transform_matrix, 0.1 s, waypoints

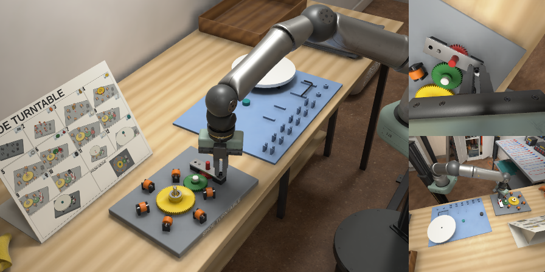R 690 -92 60, -1 0 -100, -81 59 0, 9. Base. Camera 1254 827 1003, -39 -69 -61, -87 50 -1
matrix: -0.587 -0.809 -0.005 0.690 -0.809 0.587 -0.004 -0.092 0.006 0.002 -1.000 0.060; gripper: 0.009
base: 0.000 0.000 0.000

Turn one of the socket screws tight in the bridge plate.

matrix: -0.910 -0.415 -0.006 0.690 -0.415 0.910 -0.001 -0.092 0.006 0.002 -1.000 0.059; gripper: 0.000
base: 0.000 0.000 -0.001
